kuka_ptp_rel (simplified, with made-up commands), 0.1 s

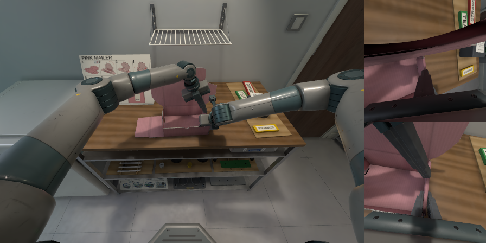R joints 91 33 -116 116 -139 66 -84, 649 -136 31, 56 5 -83, 8 -100 0, 13. L joints 82 8 -87 69 -88 66 -116, 698 -123 87, 5 -42 -90, 7 -90 43, 0. Torso joints 681. Base. Head 0 47. Camera 132 0 605, 68 0 -73, 0 -100 0

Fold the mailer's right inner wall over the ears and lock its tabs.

R: PTP_REL {A1 0.00, A2 -0.01, A3 0.00, A4 -0.06, A5 0.04, A6 -0.04, A7 -0.04}
R: GRIP(12.4)
L: PTP_REL {A1 -0.06, A2 -0.06, A3 -0.01, A4 -0.14, A5 0.01, A6 -0.02, A7 -0.10}
